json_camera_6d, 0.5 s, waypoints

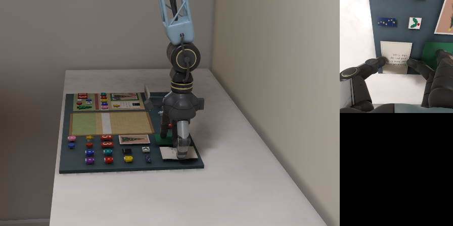R 25 102 1623, -4 93 35, -14 -35 92, 54, tips 0 -40 167, 30 106 170, 0 37 170, -30 106 170. Camera 1542, 3 -94 -34
{"arm": {"position": [0.025, 0.102, 1.623], "rotation": [-0.990, 0.013, -0.143, -0.138, -0.355, 0.925], "gripper": 0.054, "thumb": [0.000, -0.040, 0.167], "index": [0.030, 0.106, 0.170], "middle": [0.000, 0.037, 0.170], "ring": [-0.030, 0.106, 0.170]}}

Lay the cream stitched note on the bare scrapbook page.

{"arm": {"position": [0.025, 0.096, 1.621], "rotation": [-0.990, 0.013, -0.143, -0.138, -0.355, 0.925], "gripper": 0.049, "thumb": [0.000, -0.038, 0.167], "index": [0.030, 0.100, 0.173], "middle": [0.000, 0.034, 0.169], "ring": [-0.030, 0.101, 0.173]}}
